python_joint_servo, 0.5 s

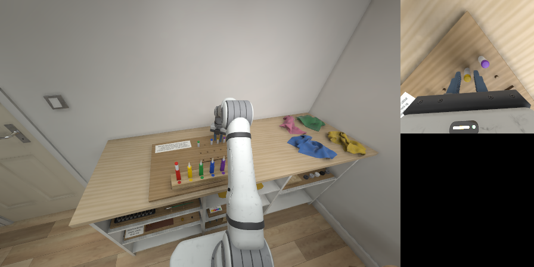R joints 12 47 76 0 56 23, 698 -140 54, 1 -1 -100, -58 -81 0, 30. Torso joints 494. Base. Camera 9 133 679, 77 -16 -62, -20 -98 0
arm.servo_j([0.213, 0.828, 1.320, -0.007, 0.985, 0.409])
arm.gripper.move(0.030)
torso.move(0.494)
base.move(0.000, 0.000, 0.000)

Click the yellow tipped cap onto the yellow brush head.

arm.servo_j([0.214, 0.831, 1.322, -0.007, 0.978, 0.409])
arm.gripper.move(0.000)
